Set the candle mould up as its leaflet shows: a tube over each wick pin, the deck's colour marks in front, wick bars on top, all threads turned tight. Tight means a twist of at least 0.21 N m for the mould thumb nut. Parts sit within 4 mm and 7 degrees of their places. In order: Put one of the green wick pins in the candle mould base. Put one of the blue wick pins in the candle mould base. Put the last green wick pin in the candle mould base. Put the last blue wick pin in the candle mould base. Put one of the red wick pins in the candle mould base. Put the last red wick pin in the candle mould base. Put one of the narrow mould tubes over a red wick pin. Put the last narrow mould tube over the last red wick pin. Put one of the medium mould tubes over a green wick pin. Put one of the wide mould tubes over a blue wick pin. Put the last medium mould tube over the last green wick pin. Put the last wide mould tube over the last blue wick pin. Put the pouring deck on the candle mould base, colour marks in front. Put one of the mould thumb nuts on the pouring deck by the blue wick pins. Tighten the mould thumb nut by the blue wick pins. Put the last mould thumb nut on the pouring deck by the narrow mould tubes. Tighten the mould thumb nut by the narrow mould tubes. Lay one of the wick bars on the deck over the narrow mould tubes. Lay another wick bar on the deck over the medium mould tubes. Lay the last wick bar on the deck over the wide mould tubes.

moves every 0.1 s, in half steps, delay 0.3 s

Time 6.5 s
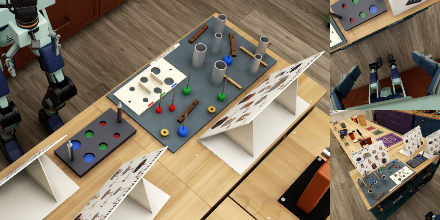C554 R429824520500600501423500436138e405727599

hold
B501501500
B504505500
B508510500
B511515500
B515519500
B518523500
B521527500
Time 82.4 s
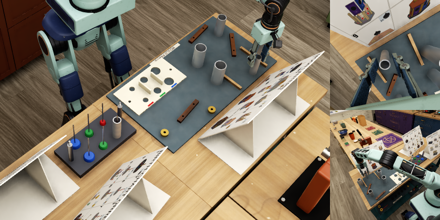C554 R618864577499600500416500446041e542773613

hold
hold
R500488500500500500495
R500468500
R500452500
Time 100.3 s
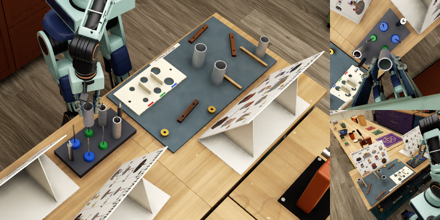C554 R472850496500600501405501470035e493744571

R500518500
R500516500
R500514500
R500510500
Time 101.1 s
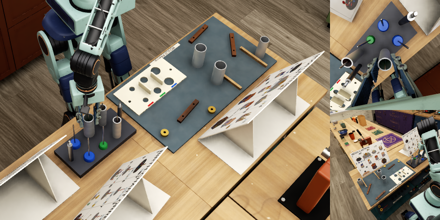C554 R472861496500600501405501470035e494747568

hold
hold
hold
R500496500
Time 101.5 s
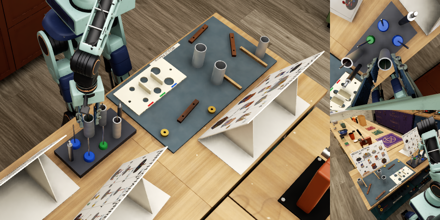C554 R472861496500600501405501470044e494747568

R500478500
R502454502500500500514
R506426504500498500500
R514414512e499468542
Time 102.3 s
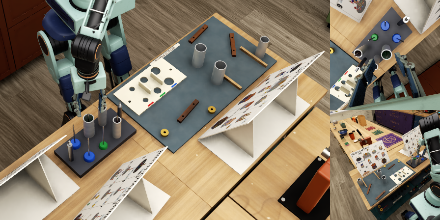C554 R476843499501600500405501468059e493739578

R578494570502488500500
R576502570500488500500
R580508572500488500500e498482556
R578512572502488500500
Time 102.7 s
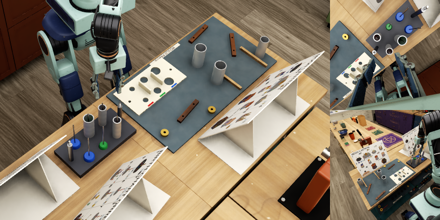C554 R490837513500600500408500461059e492732593

R576512568502488500500
R576512568502488498500
R578514572502486498500
R576514570500488500500
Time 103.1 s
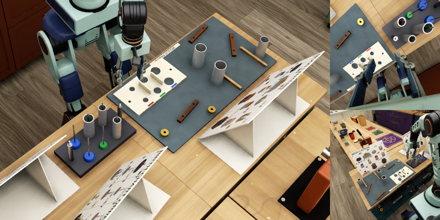C554 R507839529499600500412500452059e491728604

R576514570500488500500
R576512572502488498500
R578512572502488498500
R578512572502488500500e519506527
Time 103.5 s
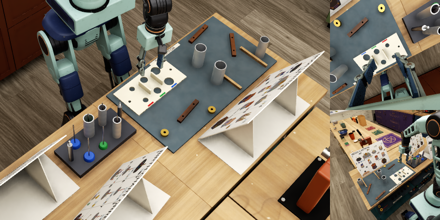C554 R524842544499600500417499444059e490727611

R576514570500488500500e525508527
R576514570500488498500e525508523
R576514570502486498500
R576514570502486498500
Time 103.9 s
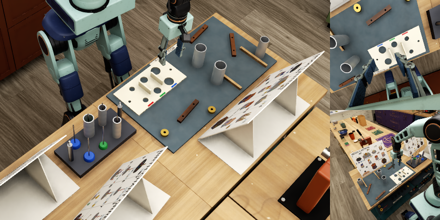C554 R540845560499600500423499437059e494728616

R574514568502488498500
R564514562500490500500
R551512547500492500500
R535508533502494498500
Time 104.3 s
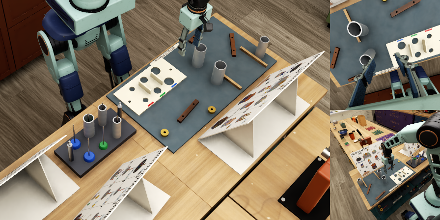C554 R557848575499600501429500429059e500731621

R520504517
hold
hold
hold
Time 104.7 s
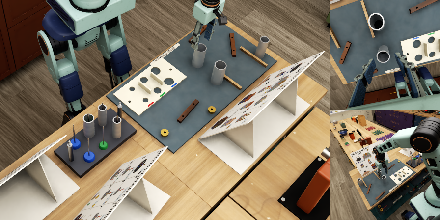C554 R565850583499600501432500426059e505733623

R500516502
R500536504
R500548504
R498552502
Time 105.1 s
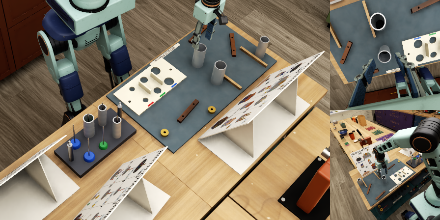C554 R565851583500600501433500426059e505733623

R500544500
R500530500e520512505
R498520500e514510504
R500512500
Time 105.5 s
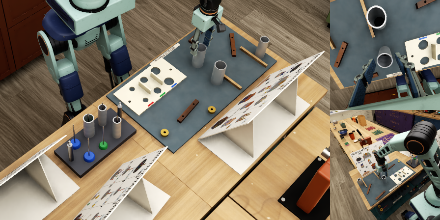C554 R565862583499600501432500426059e511736622

R500506500
hold
hold
R500500500500500500479
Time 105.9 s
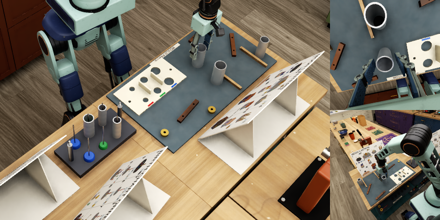C554 R565865583499600501432500426059e513738623

hold
hold
hold
hold
hold
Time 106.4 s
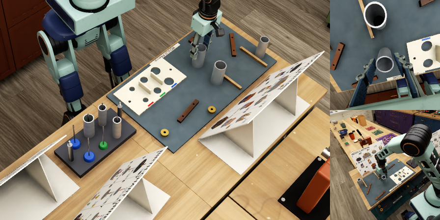C554 R565865583499600501432500426043e513738623

R500488500500500500494
R500466500
R500452500
R500452500
R500464500
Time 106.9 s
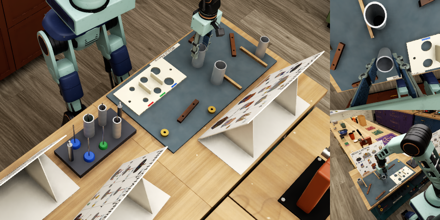C554 R565863583499600501432500426043e511737623

hold
R502496500
hold
hold
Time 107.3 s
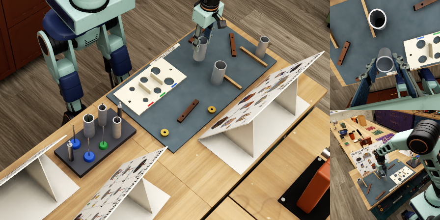C554 R565854583500600501432500426043e507734623

R484494484
R469486463
R452478443
R442474430
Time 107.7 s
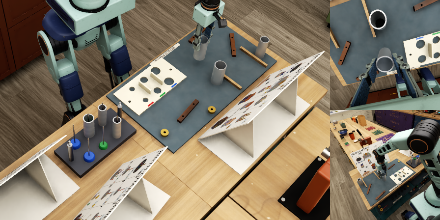C554 R565854583499600501433500426043e506734623

R438470424
R436470422
R434470422e477492481
R436470424
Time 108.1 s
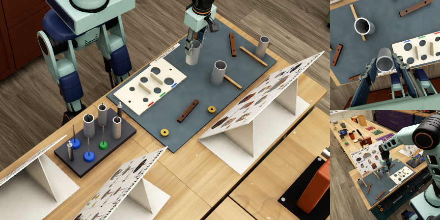C554 R554849570500600501432501426043e499730617

R436470422
R434472420
R434472422
R436470424
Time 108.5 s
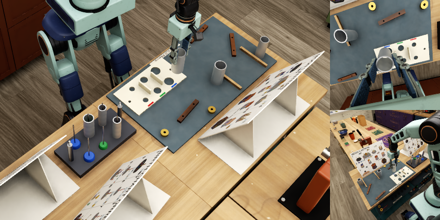C554 R540843554500600502433501426043e494729612

R436470424
R436472422
R434472422e507508468
R434472422
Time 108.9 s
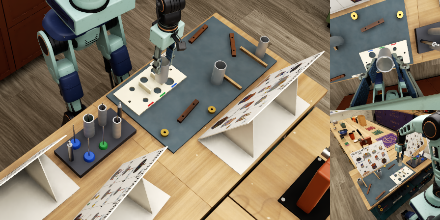C554 R526836536500600502433501426043e492729606

R436472424
R434474422
R434478422
R434482420
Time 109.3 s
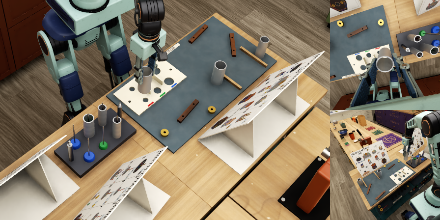C554 R512830519500600502432501426043e493731597

R434490422
R432496420e500534434
R430502418e496540430
R434506420
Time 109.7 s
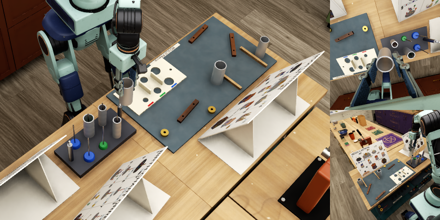C554 R497825502500600502432502426043e493736584

R436512426
R444518434
R455516447
R469512463
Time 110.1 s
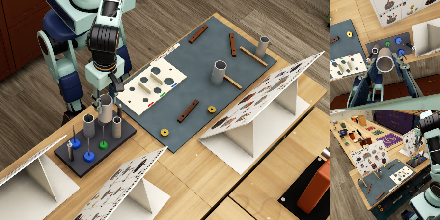C554 R483826484500600502432502426043e490746567

R483506481
hold
hold
hold
